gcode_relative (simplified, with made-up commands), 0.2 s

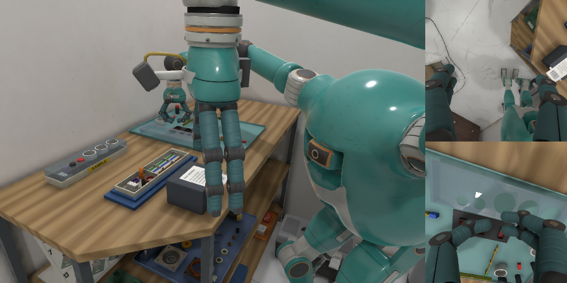R 491 -476 65, 0 0 -100, 93 -36 0, 13, tips 0 -16 130, 12 15 131, -12 15 131. L 522 263 288, 0 0 -100, 0 -100 0, 126, tips 0 75 145, 12 -74 147, -12 -74 147. Base. Camera 593 555 462, -22 -88 -42, -97 23 3

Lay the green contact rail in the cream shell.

T1 G91 G1 X-16.6 Y-37.1 Z-0.7 A0.1 B-0.1 C-7.4 S13.4
